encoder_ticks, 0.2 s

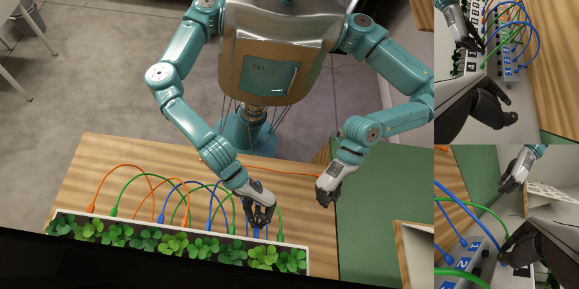R joints 94 19 -77 66 91 -41 -58, 684 -11 294, 65 10 -76, 1 99 14, 0, tips 15 38 124, 16 56 126, 7 45 62. L joints 96 49 -85 111 50 -63 9, 582 200 250, 44 37 -82, -65 76 -1, 8, tips 15 -30 124, 15 -64 126, 6 -44 74. Torso joints 305. Base. Camera 807 -122 975, -44 -3 -90, -14 99 3
3118,2268,1170,2804,3080,1577,1387,0,15,38,124,16,56,126,7,45,62,3137,2606,1076,3315,2615,1329,2156,8,15,-30,124,15,-64,126,6,-44,74,305,0,0,2048

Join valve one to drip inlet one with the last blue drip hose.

3105,2300,1143,2876,2969,1664,1452,0,17,56,117,19,38,119,7,46,62,3137,2604,1075,3310,2616,1331,2154,8,15,-31,124,15,-64,126,6,-44,74,305,0,0,2048
